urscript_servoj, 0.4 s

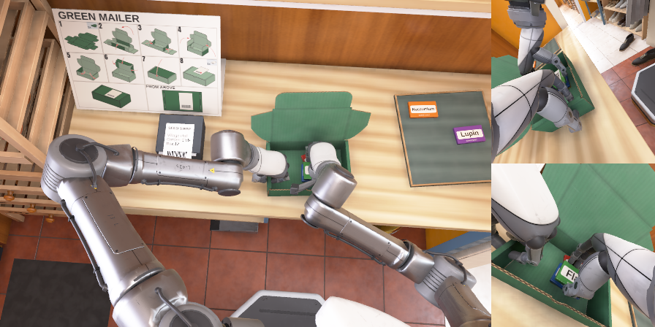R joints 24 14 -55 107 -4 -88 58, 544 -1 47, 0 -1 -100, 100 10 0, 44, tips 13 17 134, 25 77 136, 6 77 135, -11 73 131. L joints 64 56 -100 117 61 -25 1, 504 112 41, 0 2 -100, -13 99 2, 3, tips 17 -34 122, 20 -59 124, 7 -48 68, -11 -47 61. Torso joints 819. Base. Camera 128 144 1246, 33 3 -94, 7 -100 -1
servoj([0.4238, 0.2385, -0.9620, 1.8732, -0.0715, -1.5392, 1.0116]) # right
rq_move(146) # right
set_thumb([0.013, 0.017, 0.134]) # right
set_index([0.025, 0.077, 0.136]) # right
set_middle([0.006, 0.077, 0.135]) # right
set_ring([-0.011, 0.073, 0.131]) # right
servoj([1.1239, 0.9700, -1.7414, 2.0396, 1.0652, -0.4286, 0.0126]) # left
rq_move(247) # left
set_thumb([0.017, -0.034, 0.122]) # left
set_index([0.020, -0.059, 0.124]) # left
set_middle([0.007, -0.048, 0.068]) # left
set_ring([-0.011, -0.047, 0.061]) # left
set_torso([0.819])
set_base([0.000, 0.000, 0.0000])

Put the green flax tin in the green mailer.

servoj([0.4216, 0.2412, -0.9584, 1.8720, -0.0649, -1.5331, 1.0108]) # right
rq_move(182) # right
set_thumb([0.012, 0.041, 0.129]) # right
set_index([0.023, 0.062, 0.132]) # right
set_middle([0.006, 0.070, 0.133]) # right
set_ring([-0.011, 0.072, 0.131]) # right
servoj([1.1089, 1.0405, -1.6703, 2.1021, 1.0446, -0.4554, 0.1373]) # left
rq_move(221) # left
set_thumb([0.016, -0.028, 0.122]) # left
set_index([0.018, -0.071, 0.122]) # left
set_middle([0.007, -0.047, 0.074]) # left
set_ring([-0.011, -0.045, 0.067]) # left
set_base([0.000, 0.000, 0.0004])
